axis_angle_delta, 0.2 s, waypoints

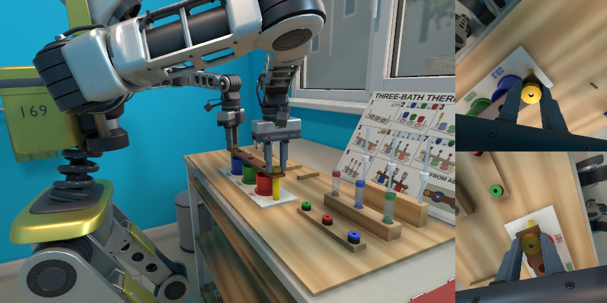R 427 -92 107, 0 -1 -100, -100 9 0, 27. L 402 197 105, 0 0 -100, 75 67 0, 26. Base. Camera 144 -662 325, 26 93 -26, 96 -28 -5

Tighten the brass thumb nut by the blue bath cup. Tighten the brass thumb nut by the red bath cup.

right position: 0.0 0.0 0.0; rotation: 0.00 0.00 -1.00 28.5; gripper: 1.5
left position: 0.0 0.0 0.0; rotation: 0.00 0.00 -1.00 29.0; gripper: 1.5
base: 0.0 0.0 0.0
